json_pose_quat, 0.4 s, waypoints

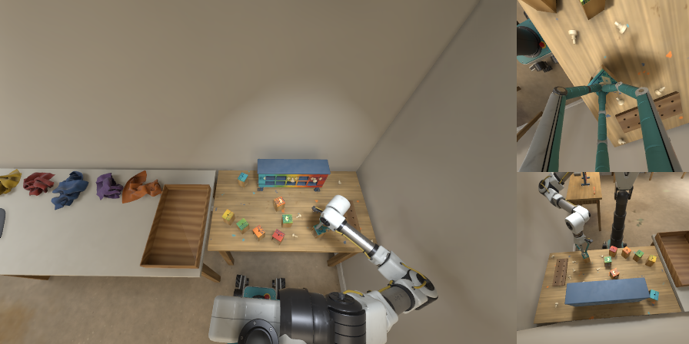R 432 -319 923, 2 0 -100, 61 -79 1, 1, tips 0 -9 200, 5 2 197, -7 2 197. Base. Camera 37 -1 2041, 55 4 -84, 8 -100 0
{"arm": {"position": [0.432, -0.319, 0.923], "rotation": [0.004, 0.946, 0.324, 0.007], "gripper": 0.001, "thumb": [0.000, -0.009, 0.200], "index": [0.005, 0.002, 0.197], "middle": [-0.007, 0.002, 0.197]}, "base": [0.000, 0.000, 0.000]}

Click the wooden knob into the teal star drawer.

{"arm": {"position": [0.429, -0.319, 0.920], "rotation": [0.000, 0.946, 0.324, 0.002], "gripper": 0.031, "thumb": [0.000, -0.019, 0.199], "index": [0.024, 0.016, 0.202], "middle": [-0.021, 0.015, 0.203]}}
